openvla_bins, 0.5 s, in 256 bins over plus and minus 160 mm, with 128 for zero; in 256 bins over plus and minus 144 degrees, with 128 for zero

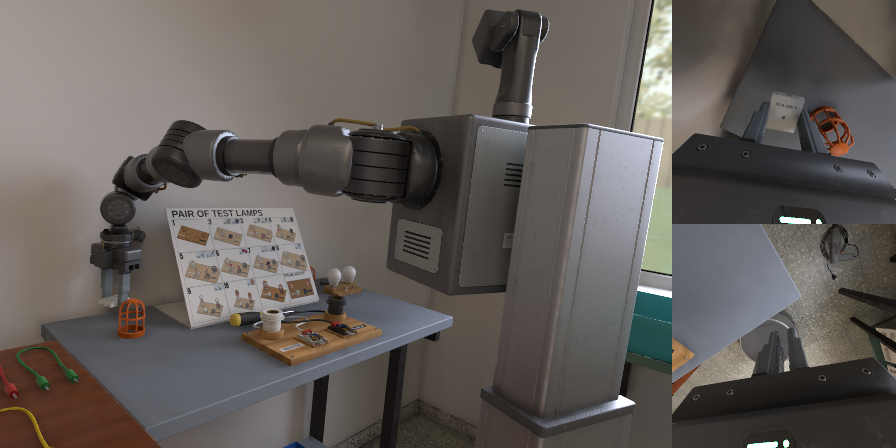R 328 161 1283, -9 99 13, 89 3 45, 12. L -510 169 1047, -10 99 12, 91 14 -38, 39. Base. Camera 403, 9 -99 -12

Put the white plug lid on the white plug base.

128 128 128 128 128 128 28 191 101 84 129 116 126 0 128 128 128
